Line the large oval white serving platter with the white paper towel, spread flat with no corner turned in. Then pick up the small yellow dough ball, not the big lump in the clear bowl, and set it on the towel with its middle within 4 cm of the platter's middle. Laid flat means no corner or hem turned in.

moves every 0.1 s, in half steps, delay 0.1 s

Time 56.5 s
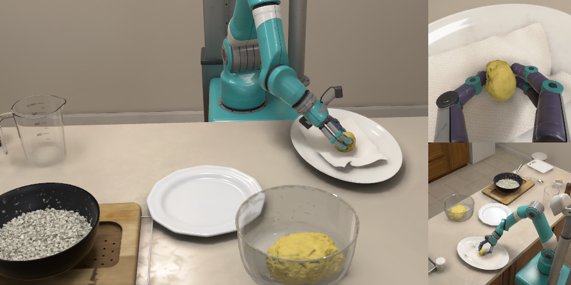C532 R571719607573566483487489401027t500479622i510520623m490522623e519633659

Ri500498500
Rt500504499m500496499
Rt500501500i500500499m500498499
Rt500493500i500508500m500506499
Rt500486500i500515500m500513499
Rt500485500i500515500m500513500
Rt500490500
hold
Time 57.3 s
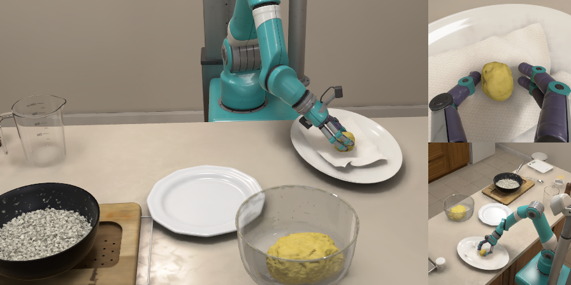C532 R570719607573566483487489401050t500467622i510531623m490532623e519633659

hold
hold
hold
R492484502
R484466504
R474446507
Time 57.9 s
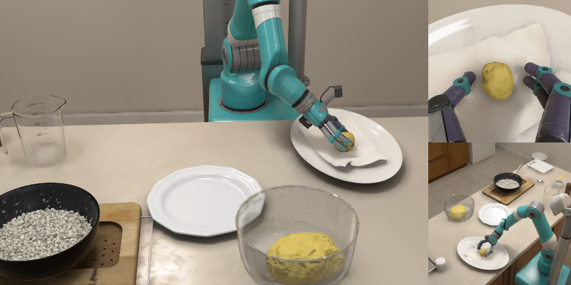C532 R570718607573566483487489401059t500463622i510536623m490536623e518632660

R468430508
R468422508
R470424507
R473432505
R478444505
